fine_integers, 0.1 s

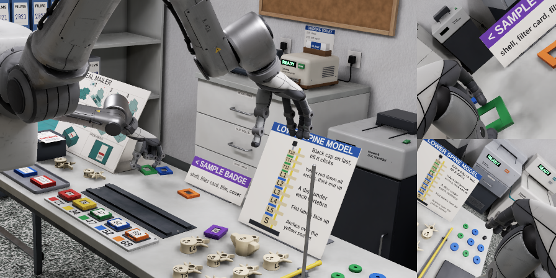R 487 -426 401, 0 0 -100, 100 0 0, 104, tips 9 -10 133, 25 112 135, 7 113 135, -11 113 131. L 736 363 47, 0 0 -100, -100 9 0, 24, tips 15 -21 122, 17 -75 124, 7 -47 74, -11 -44 66. Base. Camera -470 -1332 782, 62 73 -29, 77 -64 5
48715,-42642,40058,-22179,-22196,10,10370,876,-995,13308,2490,11223,13492,654,11268,13535,-1139,11307,13135,73612,36266,4706,21137,-23201,-56,2386,1488,-2132,12224,1715,-7544,12377,674,-4732,7441,-1084,-4421,6609,0,0,0

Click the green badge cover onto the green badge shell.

48676,-42643,40081,-22182,-22198,-4,10370,877,-993,13308,2491,11221,13493,655,11266,13535,-1140,11305,13136,69539,33657,5804,21190,-22845,-217,934,1588,-3081,12022,1813,-6654,12079,674,-4730,7192,-1085,-4532,6348,-6,4,-1
